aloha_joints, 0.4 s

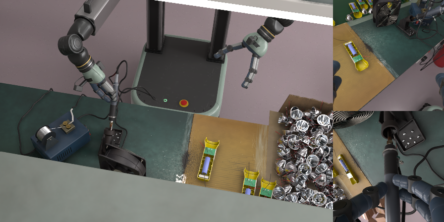R joints 11 94 234 33 -92 112, 722 -161 178, 12 53 -84, -48 -71 -51, 9, tips 0 -9 144, 12 14 145, -12 20 147. L joints 26 100 40 47 -84 26, 583 232 261, 52 -56 -65, -67 -73 9, 126, tips 0 75 145, 12 -74 147, -12 -74 147. Torso joints 579. Camera 1674 166 1501, -57 -8 -81, -18 98 3
[0.454, 1.750, 0.040, 0.821, -1.470, 0.452, 1.00, 0.000, 0.075, 0.145, 0.012, -0.074, 0.147, -0.012, -0.074, 0.147, 0.184, 1.640, 0.234, 0.571, -1.603, 1.962, 0.07, 0.000, -0.009, 0.144, 0.012, 0.014, 0.145, -0.012, 0.020, 0.147, 0.579]

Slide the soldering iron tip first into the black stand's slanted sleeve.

[0.454, 1.750, 0.040, 0.821, -1.470, 0.451, 1.00, 0.000, 0.075, 0.145, 0.012, -0.074, 0.147, -0.012, -0.074, 0.147, 0.177, 1.599, 0.259, 0.570, -1.564, 1.948, 0.00, 0.000, 0.002, 0.139, 0.012, 0.007, 0.142, -0.012, 0.004, 0.140, 0.579]
